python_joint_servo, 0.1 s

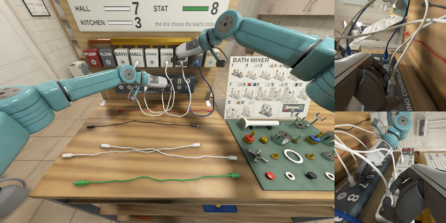R joints 118 24 -90 63 113 -45 -69, 719 -62 241, 68 8 -73, -3 100 8, 3, tips 20 34 107, 19 58 108, 6 45 62. L joints 103 24 -92 68 109 -27 -69, 721 24 112, 67 -16 -72, 2 98 -20, 3, tips 19 -34 106, 18 -58 108, 6 -46 62. Torso joints 203. Base. Head 0 41. Camera 195 0 414, 75 0 -66, 0 -100 0
right.servo_j([2.052, 0.416, -1.566, 1.103, 1.966, -0.787, -1.203])
right.gripper.move(0.003)
right.move_thumb(0.020, 0.034, 0.107)
right.move_index(0.019, 0.058, 0.108)
right.move_middle(0.006, 0.045, 0.062)
left.servo_j([1.796, 0.412, -1.607, 1.192, 1.908, -0.469, -1.205])
left.gripper.move(0.003)
left.move_thumb(0.019, -0.034, 0.106)
left.move_index(0.018, -0.058, 0.108)
left.move_middle(0.006, -0.046, 0.062)
torso.move(0.203)
base.move(0.000, 0.000, 0.000)
head.move(0.001, 0.722)

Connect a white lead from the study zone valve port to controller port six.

right.servo_j([2.034, 0.383, -1.547, 1.021, 1.982, -0.807, -1.258])
right.gripper.move(0.000)
right.move_thumb(0.021, 0.056, 0.092)
right.move_index(0.023, 0.038, 0.094)
left.servo_j([1.768, 0.383, -1.566, 1.114, 1.938, -0.499, -1.279])
left.gripper.move(0.000)
left.move_thumb(0.020, -0.055, 0.092)
left.move_index(0.023, -0.038, 0.094)
